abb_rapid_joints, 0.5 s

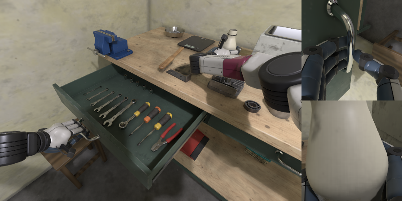R joints 105 16 55 43 25 78 22, 867 -423 984, 54 -84 -5, -84 -54 -1, 28, tips 0 -28 145, 23 19 147, 0 17 147, -23 17 147. L joints 112 70 51 127 23 31 -125, 567 249 800, 64 -33 -70, -50 51 -70, 4, tips 0 10 144, 23 -11 147, 0 -11 147, -23 -13 147. Torso joints 137. Camera 216 -6 1282, 74 -4 -67, -6 -100 0
T_ROB_R: MoveAbsJ [105.2,15.7,55.4,42.6,25.4,78.0,22.2], vmax, fine, tool0;
T_ROB_R: g_MoveTo 27.6;
T_ROB_R: Set_thumb [0.0,-28.0,145.1];
T_ROB_R: Set_index [23.0,19.3,147.0];
T_ROB_R: Set_middle [0.0,17.3,147.0];
T_ROB_R: Set_ring [-23.0,17.1,147.0];
T_ROB_L: MoveAbsJ [111.8,69.7,50.9,126.5,22.8,31.2,-124.7], vmax, fine, tool0;
T_ROB_L: g_MoveTo 3.9;
T_ROB_L: Set_thumb [0.0,10.2,144.2];
T_ROB_L: Set_index [23.0,-10.5,146.6];
T_ROB_L: Set_middle [0.0,-11.4,146.9];
T_ROB_L: Set_ring [-23.0,-13.4,147.2];
Set_torso [137.4];

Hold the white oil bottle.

T_ROB_R: MoveAbsJ [105.1,15.5,55.4,42.2,25.5,78.0,22.1], vmax, fine, tool0;
T_ROB_R: g_MoveTo 0.0;
T_ROB_R: Set_thumb [0.0,-1.1,134.6];
T_ROB_R: Set_index [23.0,3.8,141.5];
T_ROB_R: Set_middle [0.0,3.6,141.7];
T_ROB_R: Set_ring [-23.0,3.4,141.7];
T_ROB_L: MoveAbsJ [111.9,72.2,50.4,127.7,22.0,31.9,-124.4], vmax, fine, tool0;
T_ROB_L: g_MoveTo 0.0;
T_ROB_L: Set_thumb [0.0,-13.0,131.1];
T_ROB_L: Set_index [23.0,3.2,140.8];
T_ROB_L: Set_middle [0.0,4.1,140.2];
T_ROB_L: Set_ring [-23.0,3.2,140.8];
